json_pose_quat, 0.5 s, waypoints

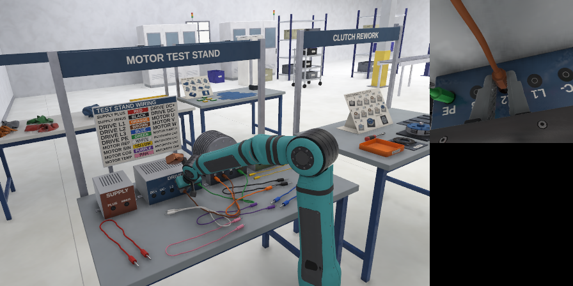R 750 161 53, 65 0 -76, 0 100 0, 16. Base. Camera -437 643 735, 82 -46 -33, -51 -86 -5
{"arm": {"position": [0.750, 0.161, 0.053], "rotation": [0.345, -0.001, 0.938, 0.001], "gripper": 0.016}, "base": [0.000, 0.000, 0.000]}

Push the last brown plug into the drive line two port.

{"arm": {"position": [0.767, 0.161, 0.053], "rotation": [0.346, -0.002, 0.938, 0.001], "gripper": 0.010}}
